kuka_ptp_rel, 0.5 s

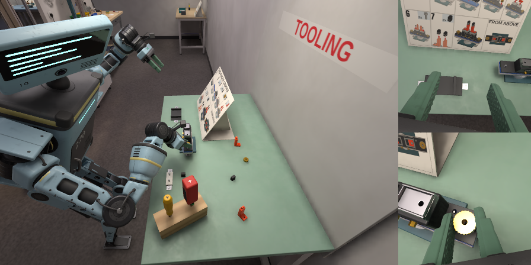R joints 82 21 -59 108 -143 80 39, 563 -8 948, 57 36 -74, 52 -85 -1, 24. L joints 114 80 -46 131 -90 92 42, 427 350 1186, 65 -10 -76, -15 -99 0, 58. Torso joints 420. Base. Camera 569 -654 1590, 6 75 -66, 100 -7 1

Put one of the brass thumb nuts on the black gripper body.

R: PTP_REL {A1 -0.52, A2 0.02, A3 -0.67, A4 -0.31, A5 -0.77, A6 -0.28, A7 -0.16}
R: GRIP(0.3)
